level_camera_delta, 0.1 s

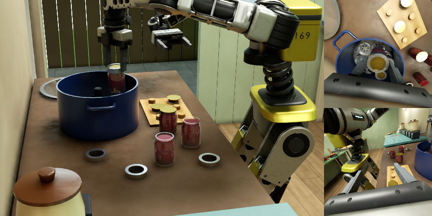R 57 445 1668, 38 17 -91, -92 0 -39, 88. L -150 448 1452, 0 100 0, 78 0 -63, 57. Base. Camera 637, 0 38 92, 100 0 0

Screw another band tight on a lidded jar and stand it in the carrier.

R500500500 L500540500500500500494 B500500500
